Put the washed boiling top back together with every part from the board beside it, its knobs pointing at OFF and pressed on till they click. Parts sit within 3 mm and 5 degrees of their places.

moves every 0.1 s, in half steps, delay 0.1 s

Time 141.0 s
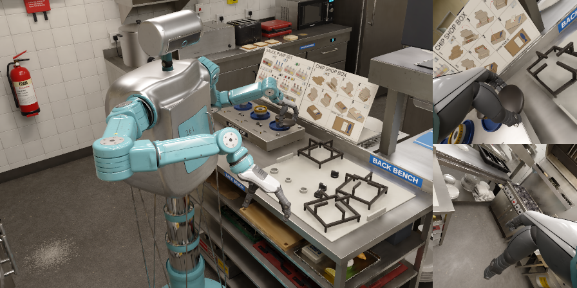C528 R526671475500600500589500454096t515488623i521606624m504606625e434619463 L577712700500600499418500443068t515496625i521413626m503413625e486682698

L472486605502460500500e491494507
L468488605502460500500
L464490606502460500500
L458490605502462500500
L454492605502462500500
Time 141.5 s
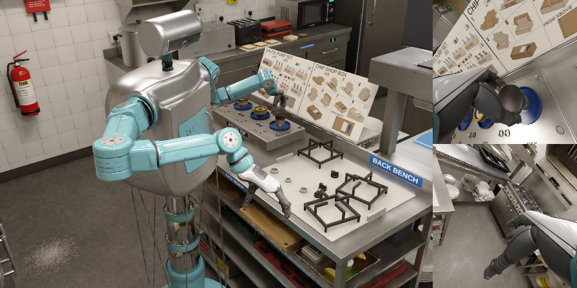C528 R526671475500600500589500454096t515488623i521606624m504606625e434619463 L569709728500600500444500417068t515496625i521413626m503413625e484680699

L450496602502462500500
L449500600502462500500e496488512
L449504594502464500500e496488512
L450510586502468500500e499490508
L459518567502474500500e501494504
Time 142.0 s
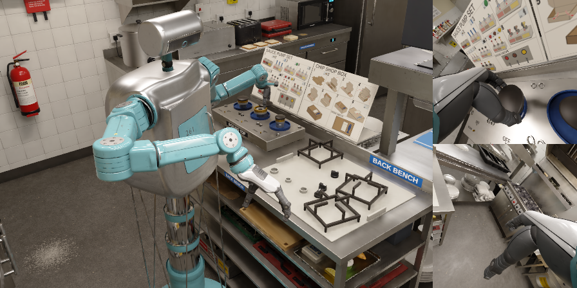C528 R526671475500600500589500454096t515488623i521606624m504606625e434619463 L555710755500600500475500403068t515496625i521413626m503413625e483678702

L472522543502484500500
L485520520500492500500
hold
hold
L502496498502500500500
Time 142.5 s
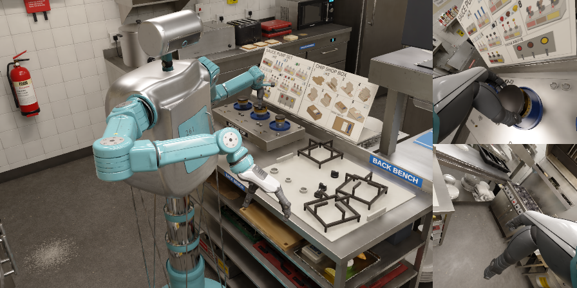C528 R526671475500600500589500454096t515488623i521606624m504606625e434619463 L550714763500600500486500401068t515496625i521413626m503413625e483677702

hold
hold
L504500499
L506504497
L504510497
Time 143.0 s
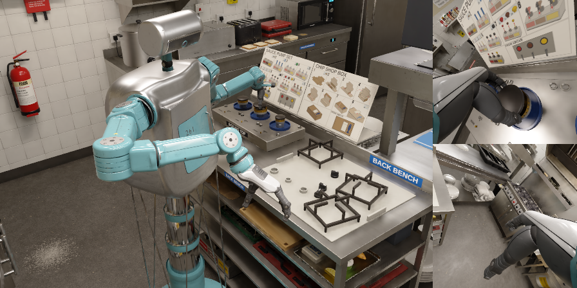C528 R526671475500600500589500454096t515488623i521606624m504606625e434619463 L551715763500600501486501401068t515496625i521413626m503413625e484677702

L502514498
L498514500
L498512500t500481499i500512499m501507499
L500504500t500493500i500504500m500502500
L500498500t500501500i500499500m500499500
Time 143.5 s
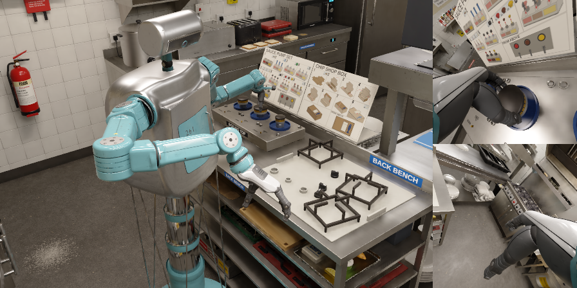C528 R526671475500600500589500454096t515488623i521606624m504606625e434619463 L551718763500600501486501401070t515497624i521412625m504412626e484679701

Lt500501500i500499500m500499500
Lt500501500i500498500m500498500
Lt500502500i500498500m500498500
Lt500505500i500494500m500493500
hold
L500500500t500502500i500496500
L500496500
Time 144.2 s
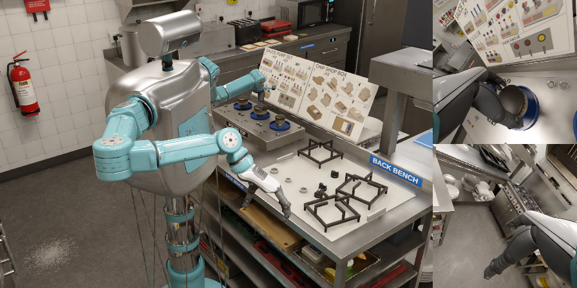C528 R526671475500600500589500454096t515488623i521606624m504606625e434619463 L551718763500600501486501401084t515503624i521405625m503404626e484678701

L500480498t500499500m501500500
L506466489500504500500t500497500i500503500m501503500
L519464460500510500500t500491500i500509500m500509500
L535470432500518500500t500488500i500512500m500512500
L546478411498524500500t500488500i500511500m500512500e499506494
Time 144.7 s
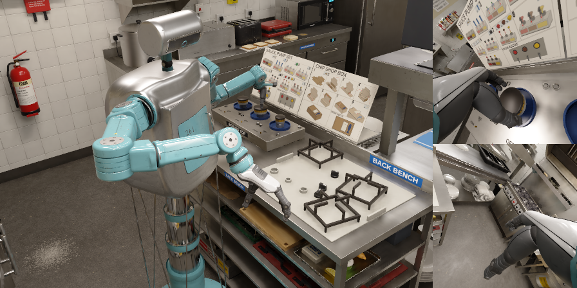C528 R526671475500600500589500454096t515488623i521606624m504606625e434619463 L554712757500600501481501402072t515497624i521411626m504410626e484678701

L551486402498528500500t500489500i500511500m500511500e505506495
L551490400498528502500t500496500i500505500m500505500e509508493
L552494398498528502500t500497500i500504500m500504500e517508492
L552494398498528500500t500497500i500502500e521506493
L552496398498528500500t500501500i500501500m500501500e525506493
